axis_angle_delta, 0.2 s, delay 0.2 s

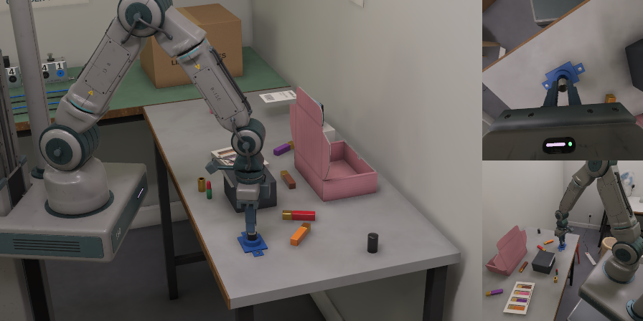R 479 -20 54, -1 0 -100, 0 100 0, 17. Base. Camera 690 -1487 941, -14 89 -44, 99 14 -4

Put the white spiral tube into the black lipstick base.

position: 0.0 0.0 -0.7; gripper: 1.2
base: 0.0 0.0 0.0
